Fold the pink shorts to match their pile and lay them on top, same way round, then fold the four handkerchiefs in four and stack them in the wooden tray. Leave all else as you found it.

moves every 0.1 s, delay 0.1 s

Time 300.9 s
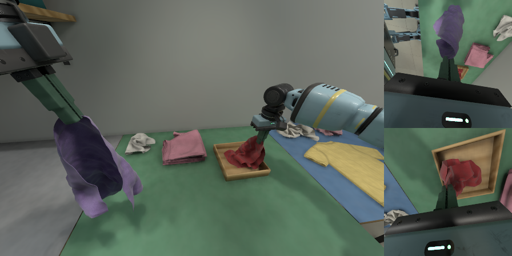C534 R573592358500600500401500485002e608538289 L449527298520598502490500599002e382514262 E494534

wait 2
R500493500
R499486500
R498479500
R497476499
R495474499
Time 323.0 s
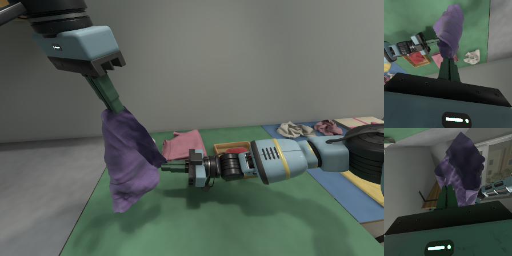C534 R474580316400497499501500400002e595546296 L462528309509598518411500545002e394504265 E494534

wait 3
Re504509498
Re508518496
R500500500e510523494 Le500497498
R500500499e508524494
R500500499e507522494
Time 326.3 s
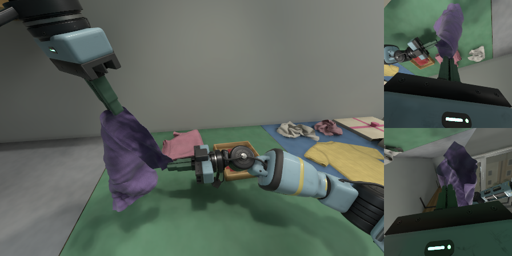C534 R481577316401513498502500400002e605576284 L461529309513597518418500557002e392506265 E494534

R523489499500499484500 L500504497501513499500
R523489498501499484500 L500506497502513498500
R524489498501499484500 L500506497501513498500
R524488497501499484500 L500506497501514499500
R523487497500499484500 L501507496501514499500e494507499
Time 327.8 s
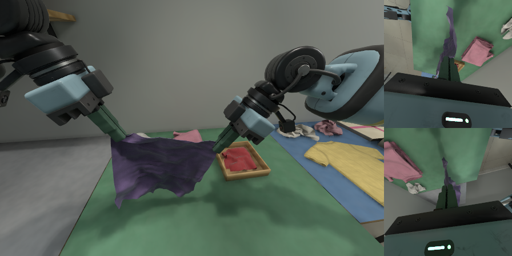C534 R513554309447585496508500400002e612527284 L462541303531595508475500597002e382521265 E494534

R508483496501499488500 L501510497500508499500
R505487497501499491500 L500509498500507499500
R503491498500499494500 L500506499
R502496499500500497500 L500502499500502500500
L500500500
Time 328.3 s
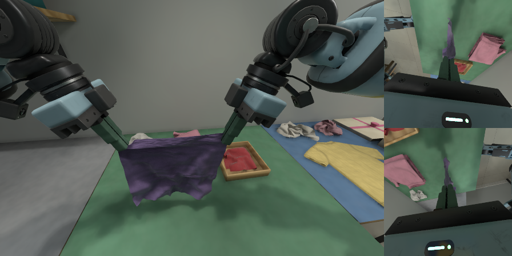C534 R517547307465594496510500401002e606517285 L463547302534594503489500599002e381526265 E494534

hold
R500500500
hold
hold
hold
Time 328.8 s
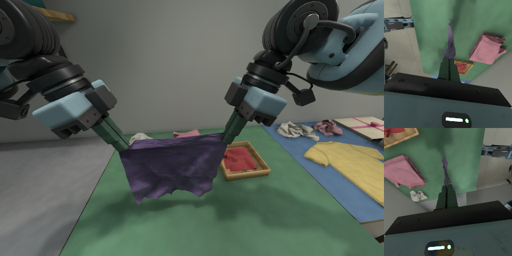C534 R517546307466594497510500400002e606517285 L463547302534594503490500599002e381526266 E494534

hold
hold
hold
hold
hold
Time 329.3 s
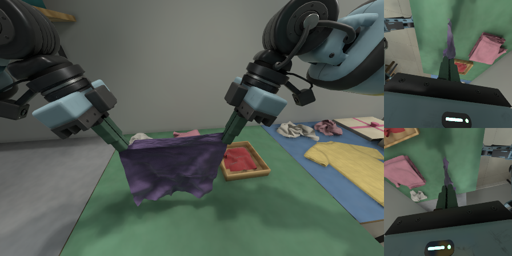C534 R517546307466594497510500400002e606517285 L463547302534594503490500599002e381526266 E494534

hold
hold
hold
hold
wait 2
R501505494 L500505494
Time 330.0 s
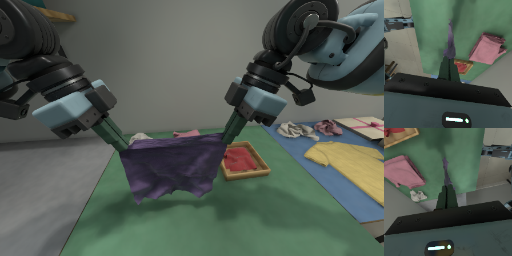C534 R517546307466594497510500400002e606517285 L463547302534594503490500599002e381526266 E494534

R502511489 L501511488
R502516486 L501516486
R502519486 L500519487e493505494
R501521490 L500521490
R501523495 L500523494
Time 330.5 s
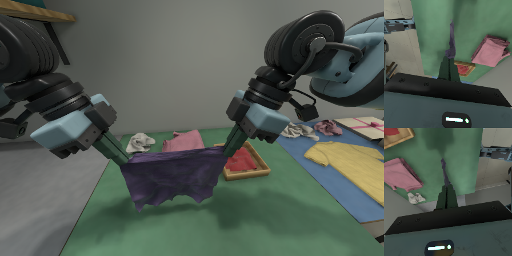C534 R517553302466594497510500400002e609519284 L463553297534594503490500599002e378528264 E494534

R500524503498500500500 L499524502498500500500
R500524510496500499500 L498524510496500500500
R499522515495500499500 L498522516496500500500
R499520517496499499500 L498520518496500500500
R499518519496500500500 L497518519496500500500
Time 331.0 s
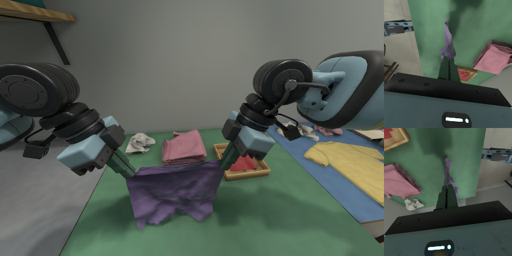C534 R517565304466594492510495401002e609526286 L463566299535594499490505599002e378535264 E494534

R499517521496500500500 L497517520496500500500e506506507
R498516522496500499500e489505508 L497516522496500500500
R498515523496500499500 L497515523496500500500
R498514523497500499500 L496514523496500500500
R499515523497500500500 L497515523497500500500
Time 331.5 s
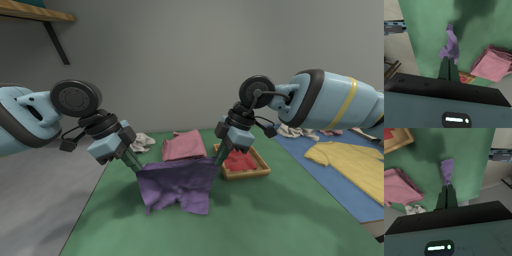C534 R516574316467593485510487401002e604530291 L462575310535593492490513599002e381539269 E494534

R499514523497500500500 L497515523498500500500
R499514523 L497515523498500500500
R498514523499500499500 L496514523498500500500
R498514523498500499500 L497515523
R499514523 L497514523498500501500
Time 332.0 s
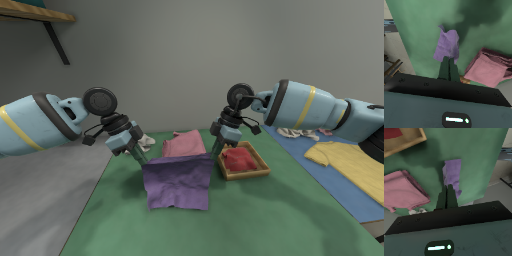C534 R515583328467592480510483402002e597535295 L461583322536592487490518598002e387544274 E494534

R499514524499500500500 L496514523
R499514524500500500500 L497514524e514503508
R498514524502500500500 L496514524502500500500e512502507
R499513523503500500500 L496513523503500501500
R499512520503500500500 L497512520503500501500
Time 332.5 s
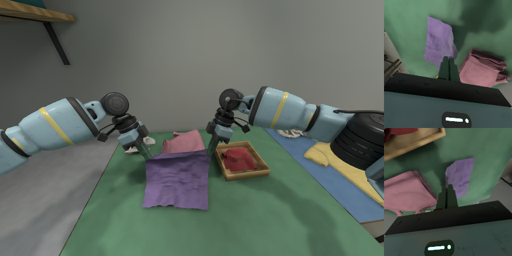C534 R513591341467592479510482402002e588540299 L459591335536592486490519598002e395547279 E494534

R500508517 L498509517
R500506513502500499500 L497506513502500501500
R500503507 L498503507
hold
hold
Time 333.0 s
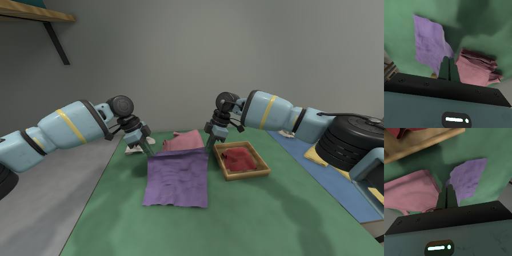C534 R512595348467593482510485402002e583543300 L459596343535593489490515598002e400549282 E494534

R502499501
hold
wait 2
R501499500502500500500 L499498500502500500500
R500499499504501500500 L499498499505500500500
R500498497507501501500 L498499498507500501500
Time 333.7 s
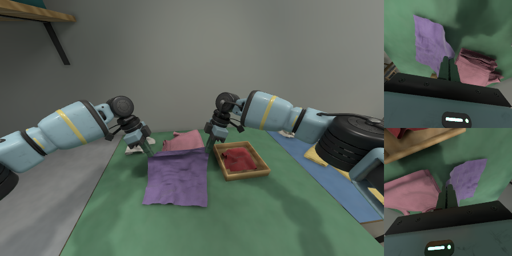C534 R513596348467593483510486402002e583543300 L459596343536593490491514599002e400549281 E494534

R500498496508501501500 L498499497508501501500
R500499494509501501500 L499498495509501501500
R500499493510501500500 L499498494510501501500
R499499492510501500500 L498498494510501501500
R499499491510501501500 L498499493510501501500e484497489
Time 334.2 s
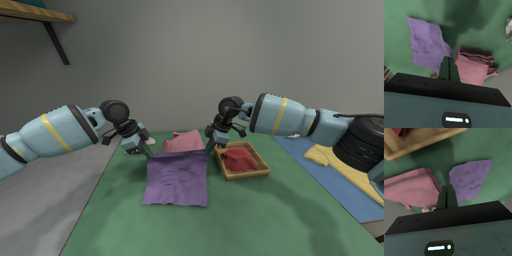C534 R512595345466594498508501400002e591541298 L458595341534594504492499600002e392549277 E494534

R500499490510501501500 L499499493510502501500e484497488
R500498489511501501500 L499498492511502501500e484497488
R499500489511502500500 L499499491511501501500
R499502488510503500500 L499501491510502500500
R499505485510503500500 L499505490509503500500
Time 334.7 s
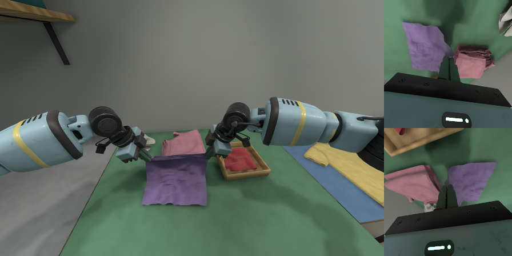C534 R511595340465592517506520402002e599539294 L458595336533592521494480598002e384548271 E494534

R500509484509502500500e509497495 L499509489509502501500
R500509485508502500500 L499509490508502501500
R498508486507501500500e505511498 L499508491507502500500
R497509487506500500500e506539498 L499508492506502500500
R498510487506501500500e508564494 L500509490506502500500
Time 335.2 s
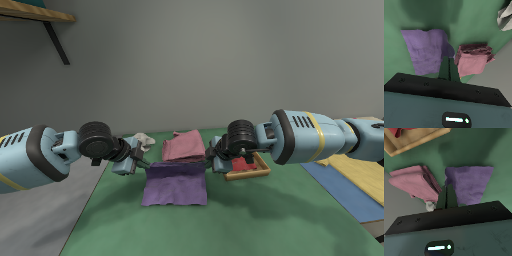C534 R511599332466588533502536407002e603540292 L457599331534588534498465593002e377551265 E494534

R500512485507502500500e504572489 L500511488507502500500
R500512483508502500500e499565486 L500512486508502500500
R499513481508502500500e496555485 L499513484508502500500
R498514480508502500500e495547484 L499514483507502500500
R498515480507502500500e494541483 L499514484507502500500
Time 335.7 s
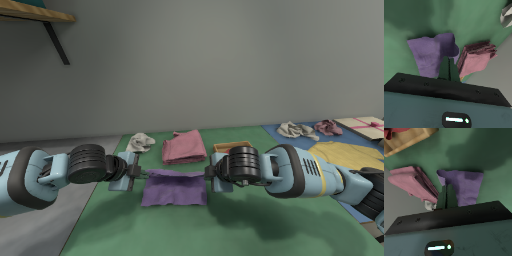C534 R511605323466583545499547412002e605573286 L457605324535583544502452588002e372555258 E494534

R498516480507501500500e494537482 L500516484507501500500
R498516481507501499500e495533481 L500516483506501500500
R498515482506501499500e495528482 L500515484506502499500
R498514484505501500500e497523484 L499514486505502499500
R499513486504501500500e498518486 L499514488503501500500
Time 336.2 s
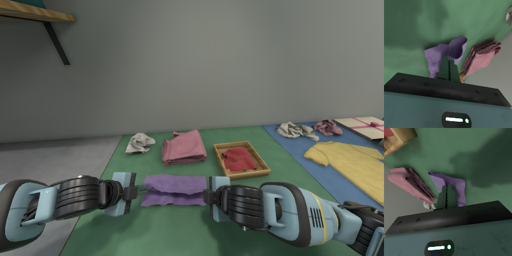C534 R510614313468577556496558419002e602592277 L457614316537576553504442581002e368561251 E494534

R499511490e499513489 L500510491502500500500
R499507494501500500500 L501506494
R499503497501500500500 L500503497501500500500
R500501499
L500500501
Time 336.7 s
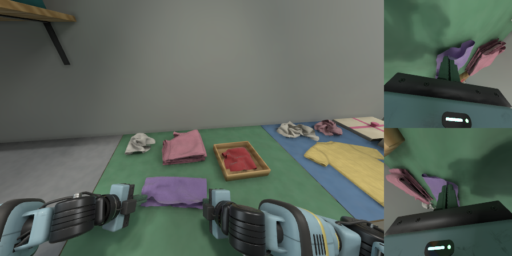C534 R509618308469574559496561421002e601598272 L456618311538574556504439579002e367564247 E494534

hold
hold
L500500500
R500500501
hold
hold
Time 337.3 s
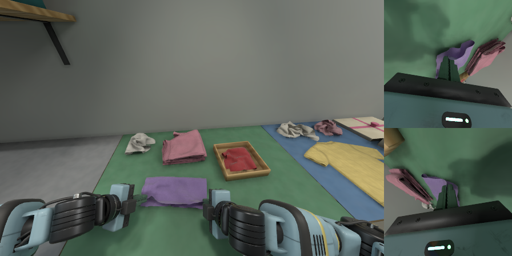C534 R510618308469574559496561421002e601598272 L456618311538574556504438579002e367564247 E494534

hold
R500502499 L500502496
R500504499500500500511 L500504492500500500511
hold
L500501498
hold
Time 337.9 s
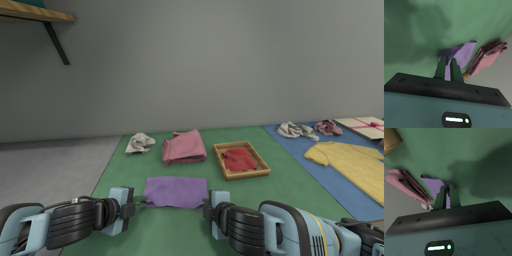C534 R510619308469574559496561421013e601598271 L456620309538574556505439579013e366565246 E494534

hold
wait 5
R508500496497500500500e506502493 L496499495
R516498492493500500500e512504487 L491498491
R520494493491499500500e513502488 L487494488
R520488496489498499507e511497494 L485489487500500500507
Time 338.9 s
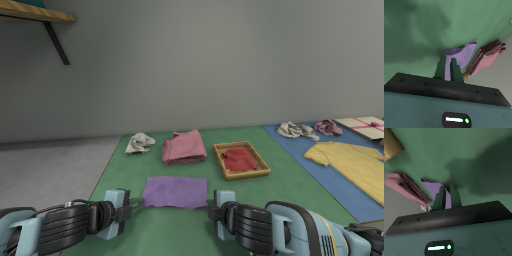C534 R514619306469578554496556417013e604599268 L454619307538574556504438579013e365564244 E494534

R517479501488496498500 L484481489
R513471504487494497500 L484476491499500500500
R507476505489492495500 L487479493495499500500
R502485505492490494500 L491486496490498500500
R499492505494488494500 L494491498488498500500
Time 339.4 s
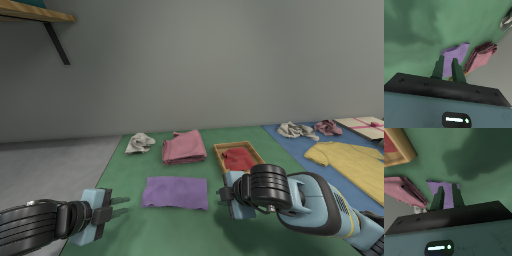C534 R521608307469589534508538408020e607592273 L446609301537577552503442582020e359557234 E494534

R499493505495488494504 L495492498487497499500
R499494505495488494500 L495493498486497499500
R498494505495487494500 L496494498486497500503
R498495504495487494500 L496495499486497500500
R498496505495488494500e494483515 L497495499486497499500e504491511
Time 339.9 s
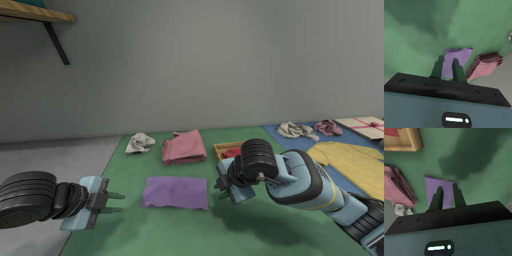C534 R520604310474595518534527410024e602587280 L443605300535587534499465593023e360552237 E494534

R498496505495488494500e496477516 L497495498486497499500
R498496505495488494504e496476515 L497495498486497500500
R498497504495487494500e494477514 L497496498486497500500
R498498504495487494500e494478513 L498496498487498499500
R498498504495488494500e493479512 L497495498486497499500
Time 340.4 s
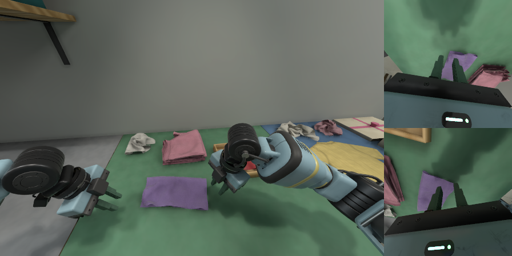C534 R519602312482598504557513419028e599576288 L442602299535593512493490599023e362548243 E494534

R498498504495488494500e492480511 L497495498486497500500
R498499504495488495500e490478511 L497495498487497500500
R498499504496487495503e491481509 L497494497489497500504
R498500504499486497500e491487507 L496494498495497500500
R496501503501486498500e495488505 L495494500500497501500
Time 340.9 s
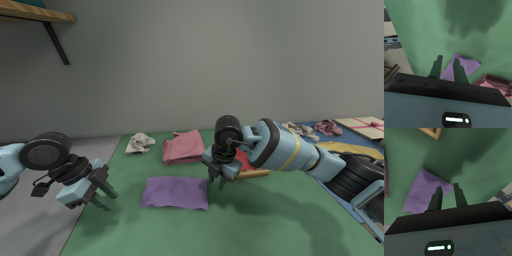C534 R518602314493600493576501435028e594565294 L440599298535593492487513598027e365547248 E494534

R496501503501486499500e495486505 L495495500502497502500
R496501504502486500500 L495494500503497502500
R495502504502486500500 L495495500503497502500
R494502504502485499500 L495495500503497502500
R494503503502485499500 L494495499503497501500
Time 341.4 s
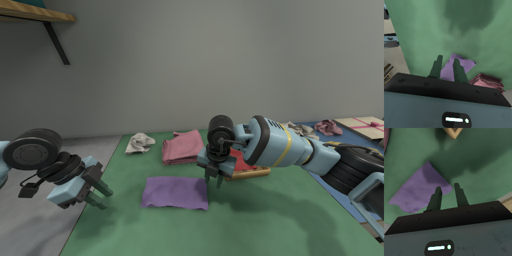C534 R515602316497600495590501457031e591560297 L437596298533594498481508598027e363546246 E494534

R494504503502485499500 L494495499503497501500
R494505503502486499500 L495495499503497502500
R494505503501486500500 L495495499502497502500
R494505502501487500500 L494495499502497501500
R494505501502488499505 L495496499502498501503
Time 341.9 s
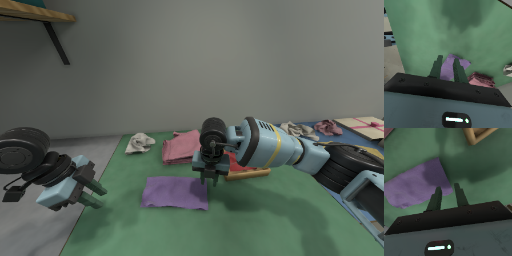C534 R512605318499600498599501484031e587560298 L434593298530595505476503597027e361544242 E494534

R495504501502490499500 L496497499502498501500
R497503501501493500500 L497497500
R499502501
R499501500500499500500 L500500500500500501500
hold
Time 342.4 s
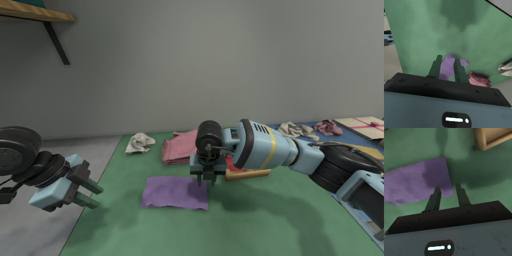C534 R510607318500600500600500497036e585560299 L433592297529595508473500596030e360544240 E494534

R500500500
hold
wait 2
R499505500500500501500
R498510500500500502500
R497516501500500504500
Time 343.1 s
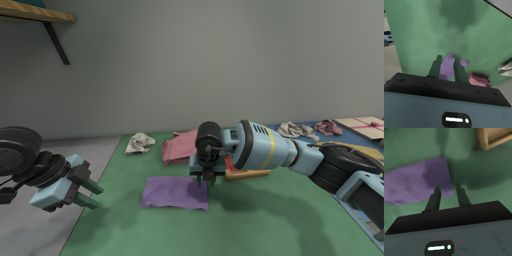C534 R510608318499600500600501497036e585561298 L433592297528596508473500596030e361544240 E494534

R497520501500500504500
R498523500500500504500
R499522500500500503497
R500518500
R500512500
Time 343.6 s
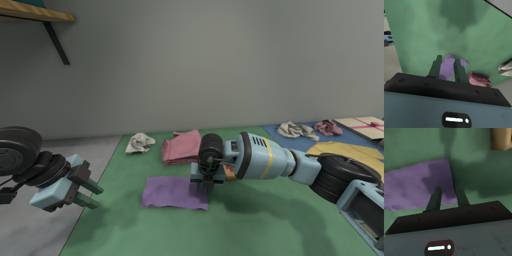C534 R508619318493600500600507497033e587567296 L433592297528596508473500596030e361544240 E494534

R499508499
R499506499
R500505500
R500504500
R500503500
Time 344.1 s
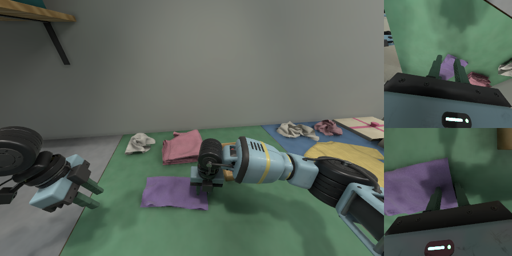C534 R508623318493600500600507497033e586569296 L433592297528596508473500596030e361544240 E494534

hold
hold
R499502500500499500496
R498502500500499500493
R497502500
R497502500500500501494
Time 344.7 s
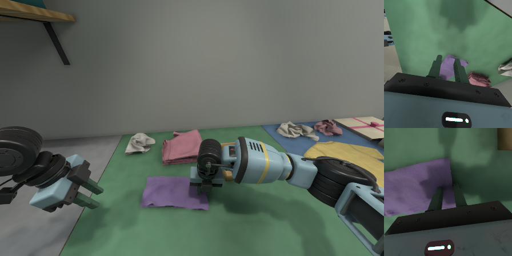C534 R508623318494600500600506498026e586569296 L433592297528596508473500596030e361544240 E494534

R496502500
R498502500500500500497
R498502500
R498502500499500500496
R498502500
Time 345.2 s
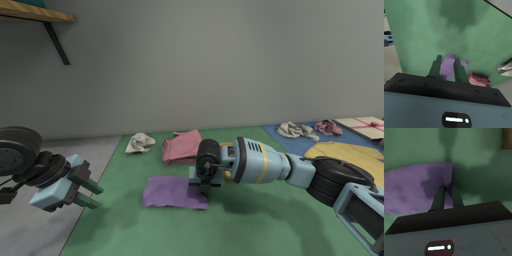C534 R507623318493600501600507498014e585570296 L433592297528596508473500596030e361544240 E494534

R498502500500500500496
R498502500
R498502500500500500497
R498502500
R498502500500500499503
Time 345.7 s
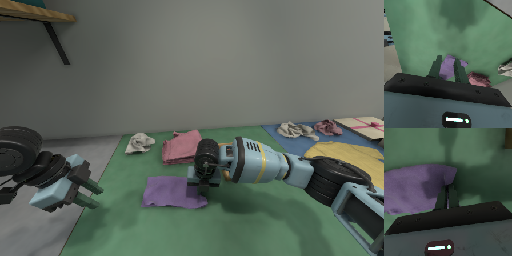C534 R505623319492600501600508498005e584570296 L433592297528596508473500596030e361544240 E494534

hold
hold
hold
R500502499499501500495
hold
R500502500500500500500 L500500500
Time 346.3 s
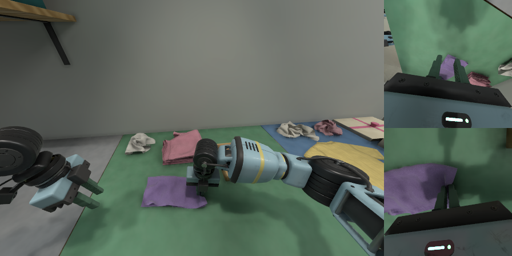C534 R505623319493600500600507497002e583570297 L433592297528596508473500596030e361544240 E494534

hold
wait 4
R499497500500500499500
R498491500500500498500
R497483500500500497500e492486506
R496477501500500497500
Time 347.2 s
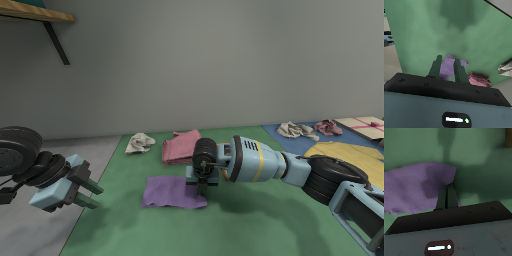C534 R504621318494600501600506497002e582569297 L433592297528596508473500596030e361544240 E494534

R495475501499500496500
R494475500499500496500
R493475501
R493476501
R493476500
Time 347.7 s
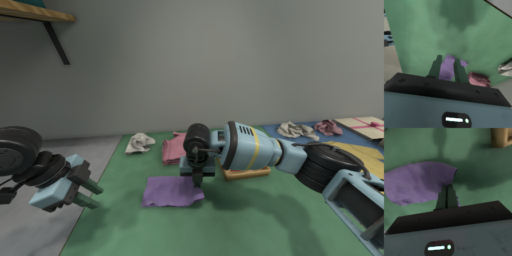C534 R502608319500600500600500498002e577560300 L433592297528596508473500596030e361544240 E494534

R492476500
R491476501
R492478501e492482503
R493482500e496480502
R496488500e498485501
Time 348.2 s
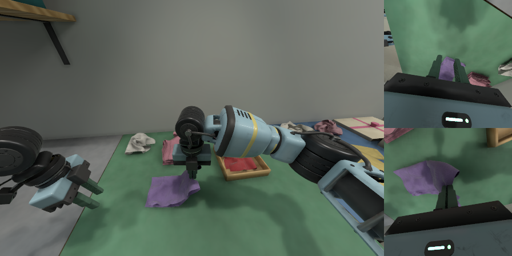C534 R497595319500600500600500498002e572553302 L433592297528596508473500596030e361544240 E494534

R498494500e500492500
hold
hold
hold
hold
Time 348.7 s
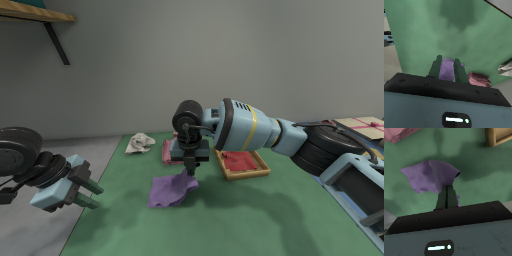C534 R496592319500600500600500498002e571549302 L433592297528596508473500596030e361544240 E494534

hold
R497491500501499500500
R493482500
R492474500e491477501
R493470501e492472500
R495466502e494469498
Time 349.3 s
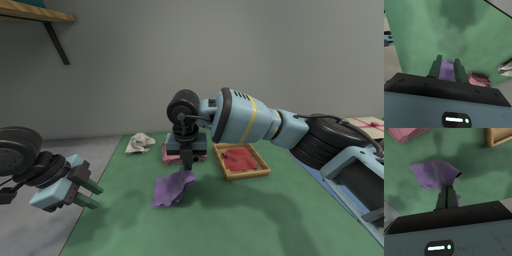C534 R494583319500600501600500499002e569543303 L433592297528596508473500596030e361544240 E494534

R496466503499499500500e495468497
R498466504e495472496
R501468504500499500500e498474495
R506466507500498500500e502470493
R512466510500498500500e505470492
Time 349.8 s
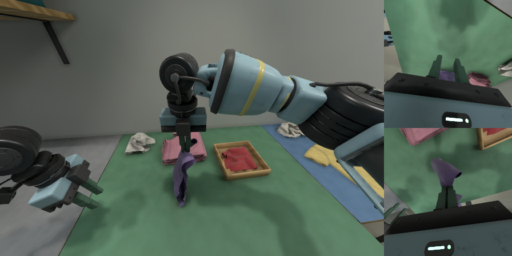C534 R493565320500600500600500501002e566527301 L433591297528596508473500596030e361544240 E494534

R518467513500498500500e510473491
R523470515e512480492
R526474516500498500500e514480491
R527481516e515485492
R527488516500498500500e515493495
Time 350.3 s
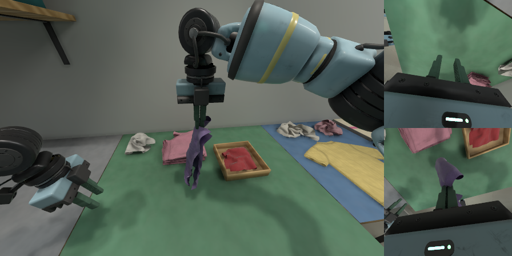C534 R504549328500600500600500504002e571514296 L433592297528596508473500596030e361544240 E494534

R527495516500498500500
R528497516500498500500
R530498516500498500500
R531498516500498500500
R532498516500498500500
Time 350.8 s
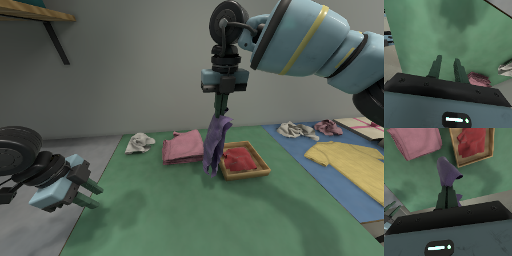C534 R520546337500600500600500508002e580513294 L433592297528596508473500596030e361544240 E494534

R534499516500498499500
R535499516500497499500
R535499517
R534499517500498500500
R534500516499498500500
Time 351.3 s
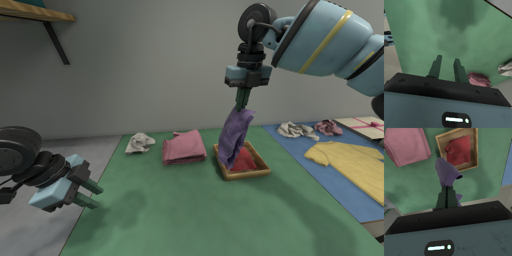C534 R538546346500600500599500512002e588515293 L433592297528596508473500596030e361544240 E494534

R534500515500498500500
R534500514500498500500
R533501514
R533503514
R533505514
